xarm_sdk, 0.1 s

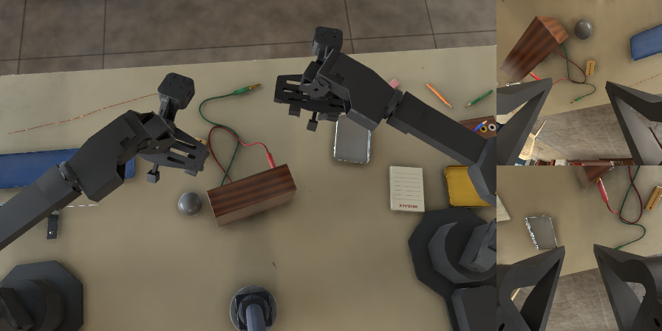R 348 -155 223, 12 -1 -99, 28 96 3, 35. L 290 102 239, 15 -15 -98, 49 87 -6, 66. Camera 23 6 972, 30 -4 -95, -13 -99 0
right.set_servo_cartesian([348.4, -155.3, 223.2, 178.4, 6.7, 163.6])
right.set_gripper_position(456)
left.set_servo_cartesian([290.3, 101.9, 239.3, -176.7, 11.9, 151.4])
left.set_gripper_position(850)

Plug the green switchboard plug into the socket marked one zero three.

right.set_servo_cartesian([383.5, -128.9, 195.2, 174.2, 7.8, 150.3])
right.set_gripper_position(378)
left.set_servo_cartesian([263.4, 83.7, 222.4, -176.7, 19.8, 134.1])
